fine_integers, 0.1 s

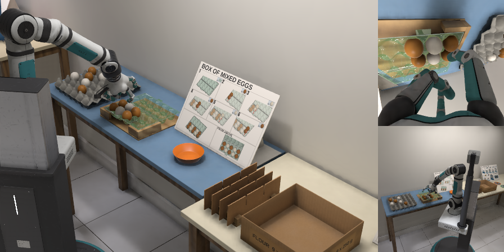R 460 -216 110, 51 -2 -86, 86 -3 51, 104, tips 0 28 100, 33 -11 147, 45 61 146, -45 61 146, -33 -11 147. Base. Camera -1527 -776 1137, 86 12 -50, 14 -99 0
45986,-21599,11037,19511,18750,5177,10382,0,2804,10043,3264,-1055,14685,4469,6129,14638,-4467,6129,14638,-3256,-1089,14687,0,0,0

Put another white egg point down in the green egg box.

49690,-18286,11397,20293,17711,4882,10337,0,2804,9942,3238,-1049,14673,4444,6182,14645,-4444,6182,14645,-3264,-1101,14682,-4,2,0
